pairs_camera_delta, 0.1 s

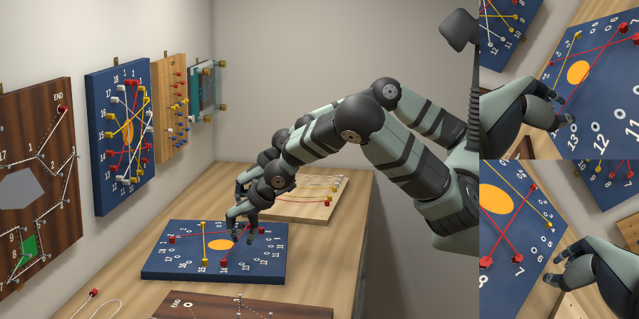R 23 122 1726, 1 96 28, -99 -3 14, 12, tips 13 22 105, 13 57 105, 5 37 62, -8 34 56. L 6 188 1502, 1 96 28, 91 11 -40, 12, tips 13 -22 105, 13 -57 106, 6 -36 62, -8 -34 55. Base. Camera 1482, -1 -96 -27

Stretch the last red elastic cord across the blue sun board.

R: position x=-2 y=-8 z=+31 rotation rx=-0.5 ry=-2.4 rz=-0.7 grip=+1 thumb thumb_x=+0 thumb_y=-1 thumb_z=+0 index index_x=-1 index_y=+1 index_z=+0 middle middle_x=+0 middle_y=+0 middle_z=+0 ring ring_x=+0 ring_y=+0 ring_z=+0 | L: position x=+34 y=-10 z=+34 rotation rx=+0.1 ry=+9.2 rz=+2.5 grip=+2 thumb thumb_x=+0 thumb_y=+1 thumb_z=+0 index index_x=+0 index_y=-1 index_z=+0 middle middle_x=+0 middle_y=+0 middle_z=+0 ring ring_x=+0 ring_y=+0 ring_z=+0 | base forward=+0 left=+0 turn_left=+0.0
